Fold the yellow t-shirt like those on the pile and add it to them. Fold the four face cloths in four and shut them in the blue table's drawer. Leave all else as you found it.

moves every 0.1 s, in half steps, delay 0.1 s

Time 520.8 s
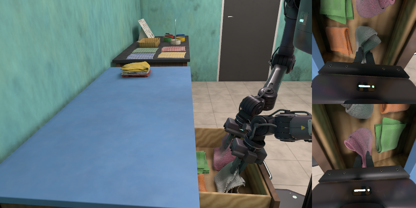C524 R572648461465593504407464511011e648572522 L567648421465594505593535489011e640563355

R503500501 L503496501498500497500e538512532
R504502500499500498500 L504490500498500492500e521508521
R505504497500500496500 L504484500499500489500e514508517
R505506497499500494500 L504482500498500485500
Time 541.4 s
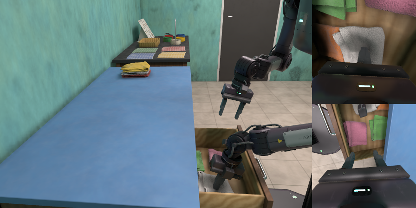C524 R571612467476597503404476512057e647570529 L551663419471596504595529489000e635571372

L521502497498500492500
L521502497498500492500
L520502498499500494500
L516502500499500494500
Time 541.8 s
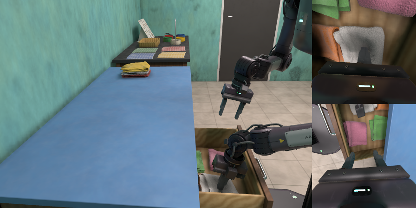C524 R571612467476597503404476512057e647570529 L555663419476597503596524489000e637571372

L512502500500500496500
hold
hold
hold
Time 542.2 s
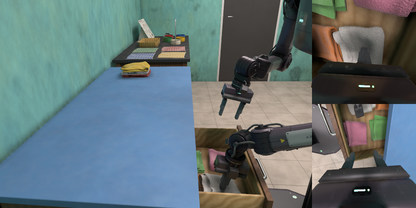C524 R571612467476597503404476512057e647570529 L556663419478597503597523489000e637571372

R509500500499500503497 L504490500
R517502498500500504493 L504476500
R521504497501498506500 L504468500
R522504499501500506488 L503464501
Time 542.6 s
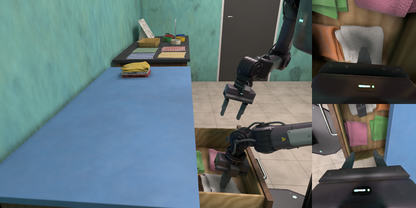C524 R574613467473596503404473511050e647569533 L557659419478597503597522489000e639571371

R526504497501500506500 L500458500
R528506496501500506494 L500454500499500503500
R528508496499500507500 L504452500500500504500
R529506495499500507494 L503450498500500504510
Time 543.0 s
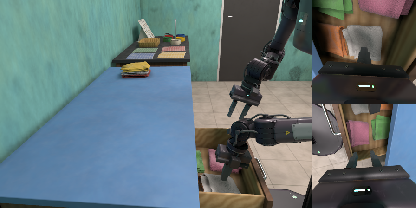C524 R579615466468595504406468511039e642565541 L557649419476597503596524489000e642570369

R529508495501498506500 L503448496500500504500
R529512495502498508494 L503446496500500504514
R529514495500500509500 L503446494500500504500
R528516496500500509494 L504444491501500506516
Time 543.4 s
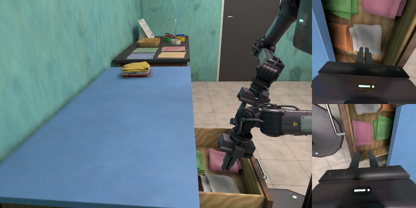C524 R585617465462593504408462510027e631559548 L557638418473596503596527489014e646568367

R527518494499500507500 L506444490501500506500
R528520496500500509495 L505446488501500506508
R528522496502500508500 L505448488501500506500
R523522496502500508495 L507448487501500506506
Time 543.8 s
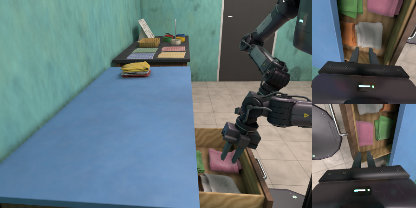C524 R591622464456590505411456510016e615552548 L558626415468595504594532489029e652566365

R523524496501500506500 L506450485501500506500
R520524498499500507489 L507452484500500504506
R519522497499500507500 L506454483498500505500
R517522498502500508500 L505456484499500507505
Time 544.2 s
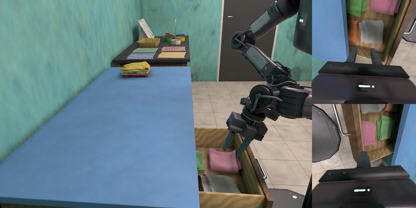C524 R594627464451587505414450510000e603549541 L559615412464593504593536489041e658565366

R517520498501500506500e472502458 L504462486
R514518497501500506500 L507464487500500504504
R513518499501500506500 L506468490500500504500
R509514500 L504474491
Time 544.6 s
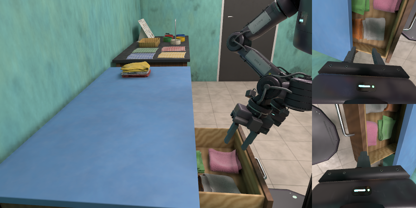C524 R597631463446584506417446510000e597549532 L560607409461592505591540489050e663564370

R506506499501500502500 L502484495501500502500
hold
hold
hold
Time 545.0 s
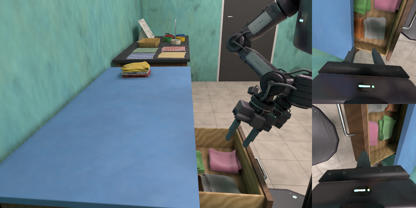C524 R598632463445584507417445510000e596549530 L560605408460592505591540489050e665564373

R504516500
R507532501499500503500
R507538501
R503536501500500504500
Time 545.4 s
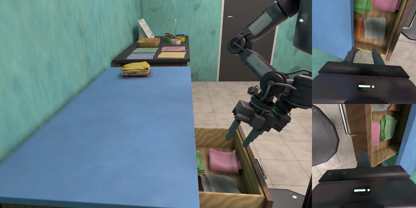C524 R598638463444583506418444510000e598551529 L560605408460592505591540489050e664564373

R501536502
R497534502
R492534502499500503500
R488532502500498504500
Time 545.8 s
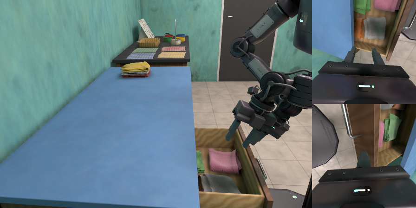C524 R597646463443582507419442510000e601555527 L560605408460592505591540489050e664564373

R485520502
R483508502
R481502503501500502500
R480502504
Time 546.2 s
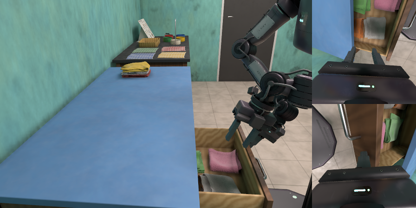C524 R594649464441581507420441509000e603556528 L560605408460592505591540489050e664564373

R472502504499500503500
R471504505
R468502504500500504500
R469502506
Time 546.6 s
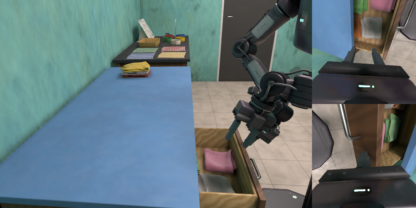C524 R588650464440580507421439509000e603555529 L560605408460592505591540489050e664565373

R466502505501500506500
R463502507501502506500
R462500505501500506500
R462500505501500506500
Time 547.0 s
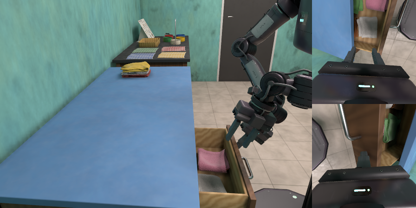C524 R580650465437577507423436508000e603555530 L560605408460592505591540489050e664564373

R460500506499500507500
R460498506499500507500
R460498506501500506500
R460498506501500506500
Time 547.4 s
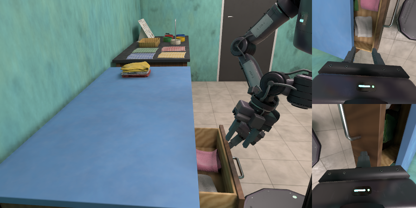C524 R572650466433574507426433508000e602554530 L560605408460592505591540489050e664564373

R460498506501502506500
R460496506501502506500
R460496506501500506500
R460498506499500507500
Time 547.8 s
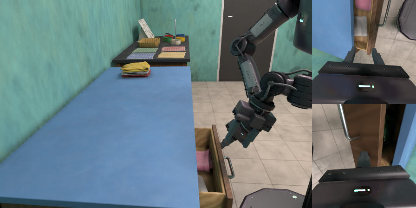C524 R563650467431572508429430508000e601554530 L560605408460592505591540489050e664564373

R462498505499500507500
R463498507501500506500
R464498506501500506500
R464498506501500506500
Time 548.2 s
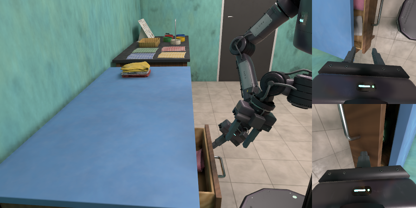C524 R555650468428568508432427508000e601553529 L560605408460592505591540489050e664564373

R466498505501502506500
R469500506501502506500
R471500505500500504500e492496493
R472500507500500504500
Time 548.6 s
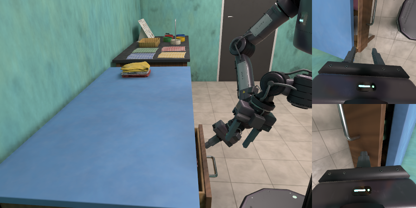C524 R548650469425566509435425508000e600553528 L560605408460592505591540489050e664564373

R473500506500500504500
R475500505500500504500
R480500504
R484500504501500502500
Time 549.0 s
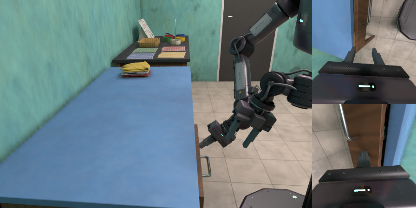C524 R542650470423564508437423507000e599553526 L560605408460592505591540489050e665564373

R490500503
hold
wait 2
R499500503
R497500502
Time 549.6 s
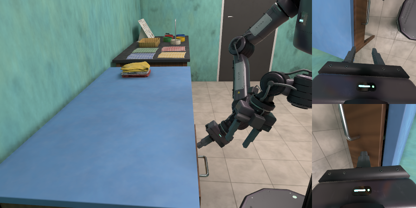C524 R541650470423563508437423507000e599553526 L560605408460592505591540489050e665564373

R493500504
R493500504
R493500504
R493500504
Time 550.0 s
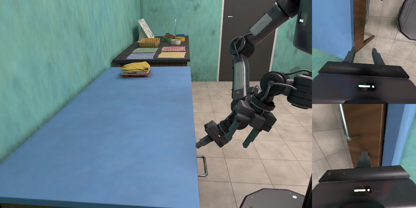C524 R539650470423563508437423507000e599553526 L560605408460592505591540489050e665564373

R495500503
R495500503
R493500504
R493500504
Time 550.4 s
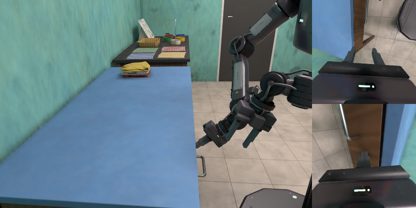C524 R538650470423563508437423507000e599553526 L560605408460592505591540489050e665564373

R495500503
R495500503
R493500504
R493500504
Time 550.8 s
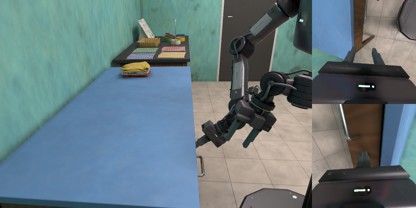C524 R537650470423563508437423507000e599553526 L560605408460592505591540489050e665564373

R490500503
R487500505
R500500500
R501500502
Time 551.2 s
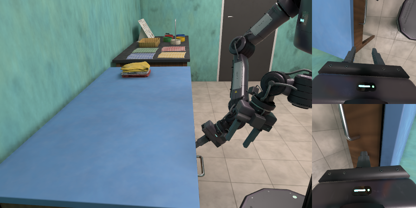C524 R537650470423563509437423507000e599553526 L560605408460592505591540489050e664565373

hold
hold
hold
hold
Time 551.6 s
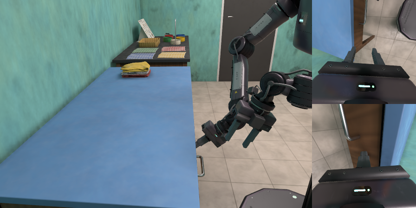C524 R537650470423563509437423507000e599553526 L560605408460592505591540489050e665564373

R510496501
R520492503
R530490501
R536488499
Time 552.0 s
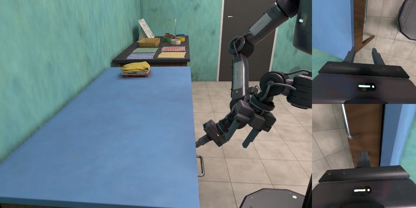C524 R540649471423563509437423507000e599552527 L560605408460592505591540489050e665564373

R540486498
R539484501501502497513
R539482504
R539480504500500496528
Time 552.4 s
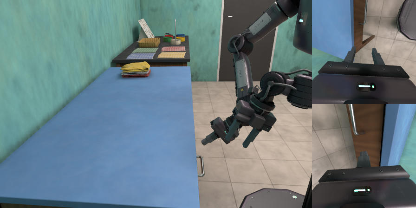C524 R549646471424564509436424507000e598551530 L560605408460592505591540489050e665564373

R540478506500500496500
R539476508500500496536
R536474507500500496500
R532474508500500496519
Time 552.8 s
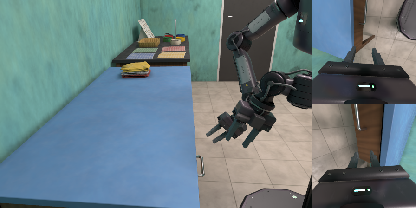C524 R557641472427567509433426507041e597548534 L560605408460592505591540489050e665564373

R530476509500500496500
R527478508498500497507
R524482507498500497500
R519484505
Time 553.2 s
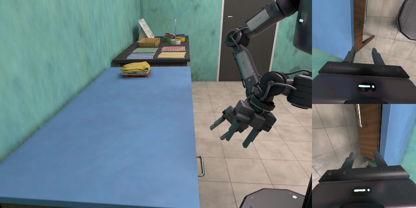C524 R563636474429570508431429508060e597544538 L560605408460592505591540489050e665564373

R512490505
R505496502502502499500
hold
R502500499500500500500
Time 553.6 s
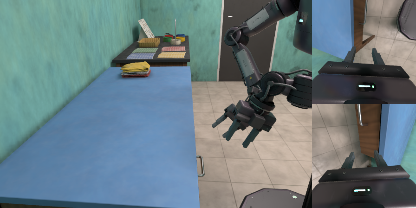C524 R564635474430570509430429508060e596544538 L560605408460592505591540489050e665564373

hold
hold
hold
hold
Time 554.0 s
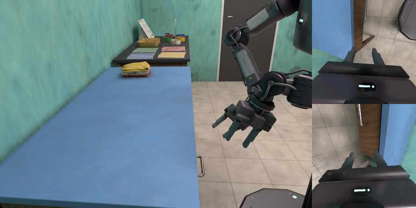C524 R564635474430570509430429508060e596544538 L560605408460592505591540489050e665564373

hold
hold
hold
hold
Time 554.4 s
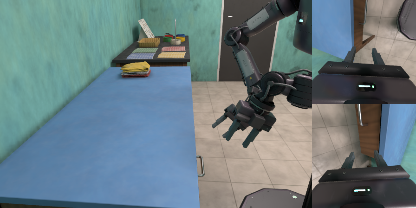C524 R564635474429570509430429508060e596544538 L560605408460592505591540489050e665564373

hold
hold
hold
hold
hold
R501498502
done
